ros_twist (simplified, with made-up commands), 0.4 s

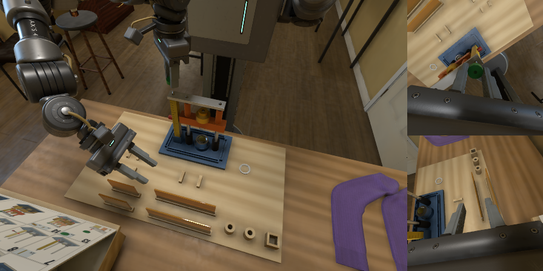R 634 -57 985, 3 75 -66, 100 -4 0, 38. L 418 -63 1097, 5 -5 -100, -76 -65 -1, 27. Base. Camera 829 128 1442, -59 -14 -80, -26 96 2

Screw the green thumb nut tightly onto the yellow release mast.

right_twist: {linear: {x: 0.002, y: 0.000, z: 0.000}, angular: {x: 0.02, y: 0.00, z: 0.04}}
right_gripper: {position: 0.038}
left_twist: {linear: {x: -0.003, y: -0.002, z: 0.000}, angular: {x: 0.01, y: 0.01, z: 0.02}}
left_gripper: {position: 0.022}
cmd_vel: {linear: {x: 0.000, y: 0.000}, angular: {z: 0.000}}
